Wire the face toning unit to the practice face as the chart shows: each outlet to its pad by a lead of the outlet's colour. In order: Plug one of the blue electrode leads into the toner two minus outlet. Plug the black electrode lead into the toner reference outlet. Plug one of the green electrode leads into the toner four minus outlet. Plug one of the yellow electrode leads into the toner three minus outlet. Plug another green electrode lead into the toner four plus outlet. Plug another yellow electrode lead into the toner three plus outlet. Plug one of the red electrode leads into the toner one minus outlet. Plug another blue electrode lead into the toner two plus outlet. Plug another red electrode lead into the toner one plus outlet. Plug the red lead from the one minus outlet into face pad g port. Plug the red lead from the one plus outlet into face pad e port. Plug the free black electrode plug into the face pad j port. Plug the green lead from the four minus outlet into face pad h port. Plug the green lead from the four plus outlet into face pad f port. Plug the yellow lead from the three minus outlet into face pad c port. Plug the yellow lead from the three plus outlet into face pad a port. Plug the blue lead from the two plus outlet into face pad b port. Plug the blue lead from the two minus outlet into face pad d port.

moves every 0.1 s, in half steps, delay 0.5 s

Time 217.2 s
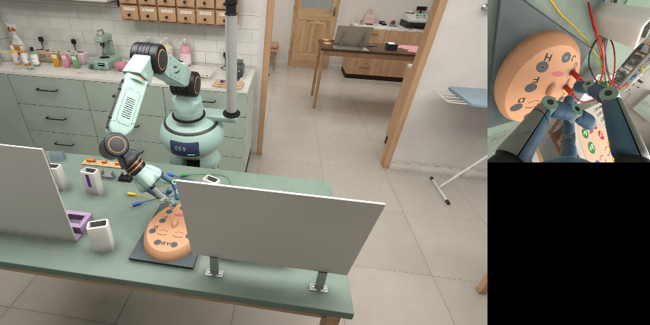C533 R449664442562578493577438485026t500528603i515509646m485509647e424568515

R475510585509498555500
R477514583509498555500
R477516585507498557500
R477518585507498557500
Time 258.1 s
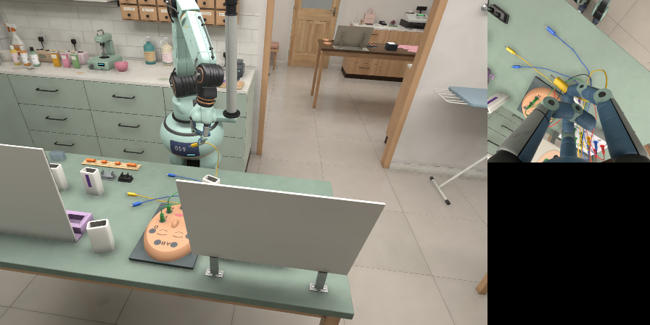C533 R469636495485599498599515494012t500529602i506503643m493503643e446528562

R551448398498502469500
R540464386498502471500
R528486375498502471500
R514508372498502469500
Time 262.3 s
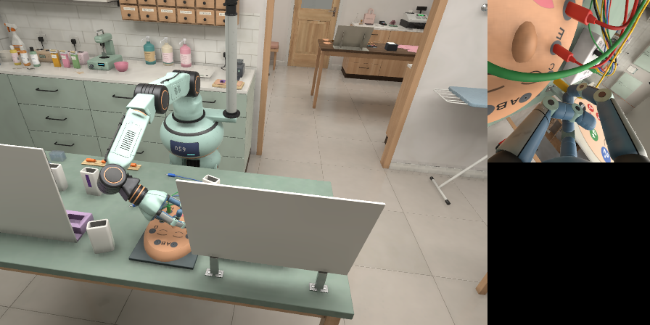C533 R465666416583555490554417489012t500529602i506503643m493503643e425601503

R491504502
R491504502
hold
R498502502
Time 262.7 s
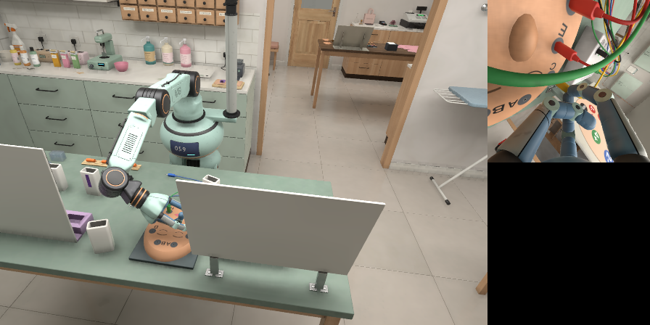C533 R466668415583555490554416489013t500529603i506503643m493503643e426604503

hold
hold
R500508502
R498514502
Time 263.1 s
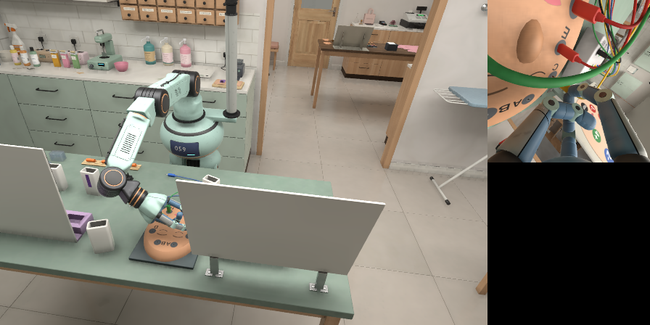C533 R465668415583555489554416489013t500529602i506504644m493504644e425603503

R496520501t500500498
R495524503i490496494
R493524503t500500499m509494494
R495524503t500500501i490493494
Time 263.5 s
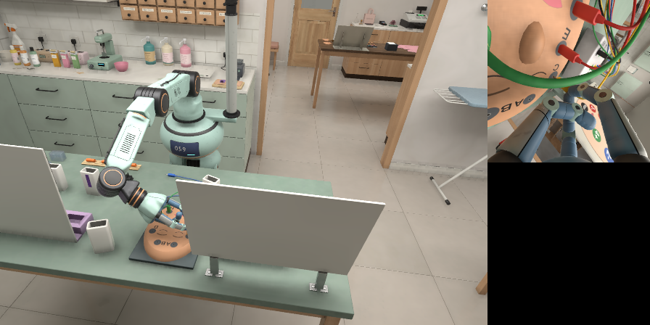C533 R465668415583555489554416489013t500528603i506504644m493504644e425603503

R502522498i490491493m509490493
R509512494
R509500496
R509490498
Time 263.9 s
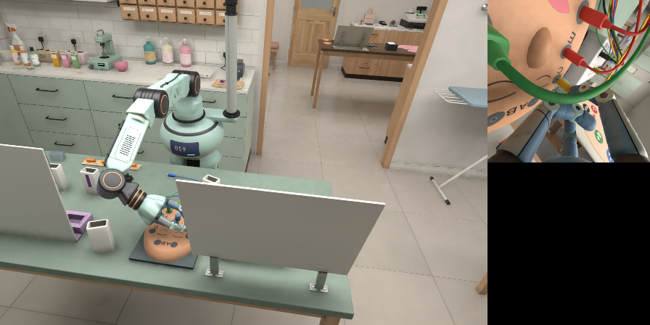C533 R464670416583554489554416490016t500529601i506507644m493508644e424605503

R506490499
hold
Rt500499499i490500495m509499495
Rm510500495
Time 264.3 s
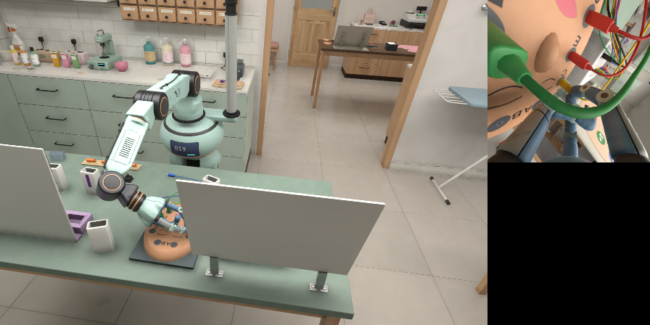C533 R464672416583554489553416490017t500529602i507507644m493508644e424607502

Ri508505501m492505501
Ri509505499m491505499
Rt500501501i509505499
Ri510506501m491505501
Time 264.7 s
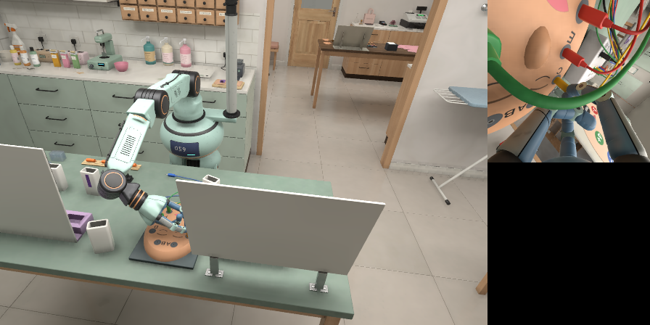C533 R465670416583555490554416489012t500529602i507501643m493501643e425605503

Ri504503503m497503503
Ri500502504m500502504
hold
Rm503500502
Rt500499499i498500501m502500501
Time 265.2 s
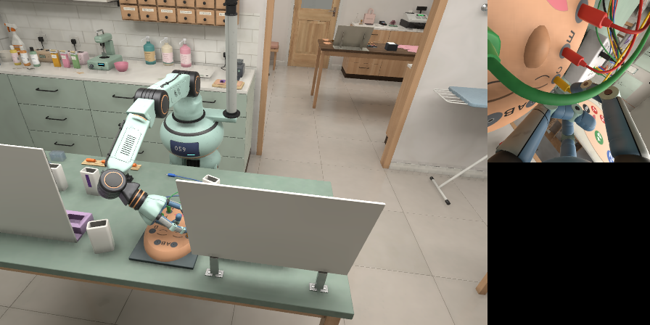C533 R465670416583555489554417489022t500528601i513505642m486505642e425604503

hold
hold
R485484503500498502500
R469466510498496508500t500501501
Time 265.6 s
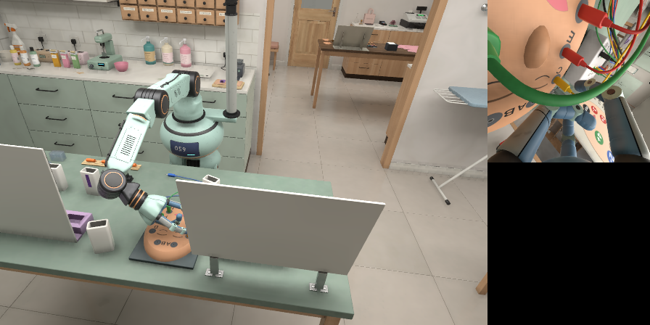C533 R465670416583555489554417489028t500529602i517509646m483508646e425604503

R458450518496494522500
R456440526493490535500
R456438536493486544500
R459444543492486547500
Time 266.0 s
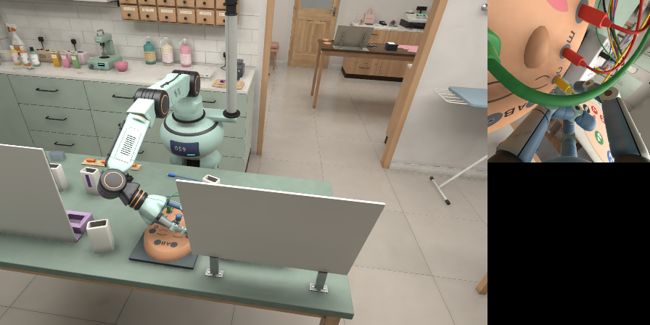C533 R465670416583555490554417489025t500528601i515509647m485508646e425604503

R460450547492486549500
R460458555492486549500
R461470561492484551500
R462480566492484551500
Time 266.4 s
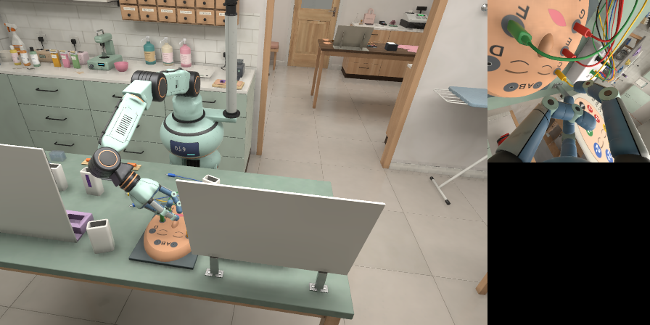C533 R455659420572569491569428496026t500529602i515509647m485508646e424590506

R462494566492486549500
R462506568494486552500
R464520568494486552500
R464530564492486551500
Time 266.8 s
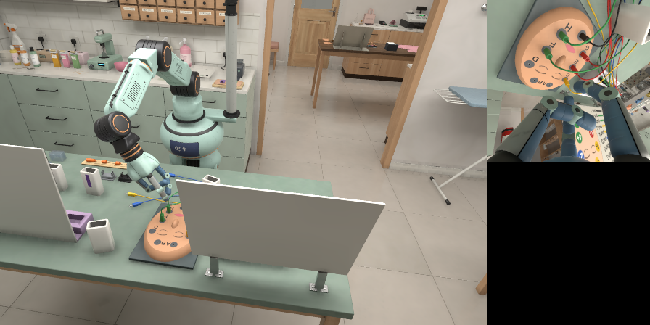C533 R446650431544589492590457508026t500529602i515509647m485509646e428566516

R467542561492486551500
R470550555492486551500
R474556548492486549500
R477562542492486547500
